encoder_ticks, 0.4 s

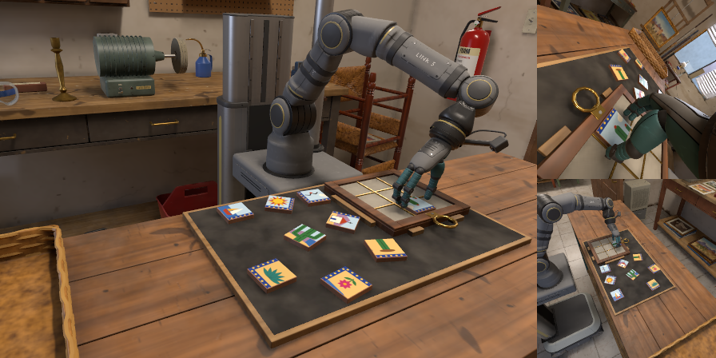R joints -4 26 16 87 -41 86 118, 488 15 47, -6 0 -100, 0 -100 0, 57, tips 11 5 105, 17 74 105, 3 74 105. Torso joints 423. Base. Camera 927 -573 372, -79 46 -41, 49 87 5
2004,2349,2226,3040,1584,3027,3389,57,11,5,105,17,74,105,3,74,105,423,0,0,2048

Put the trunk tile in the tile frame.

2038,2371,2195,2965,1588,3052,3361,61,12,3,105,17,76,105,3,76,105,423,0,0,2048
